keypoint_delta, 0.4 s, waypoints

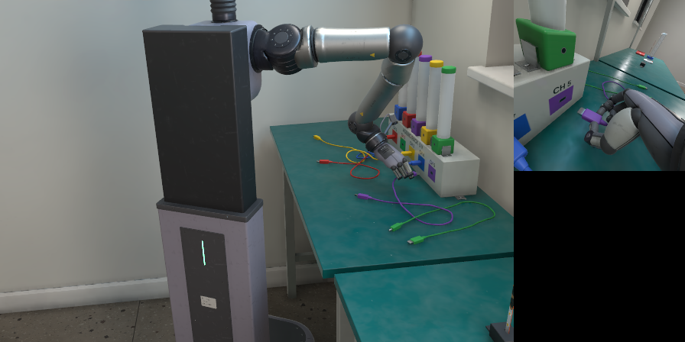R 388 613 1393, 53 85 8, 20 -3 -98, 6, tips 15 25 91, 15 50 92, 6 37 55, -8 35 49. Base. Camera 653, -2 38 92, 100 5 0

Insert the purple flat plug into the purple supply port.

R527501512504501481497502490t500502499i501497499m500500501r500500499 B500500500
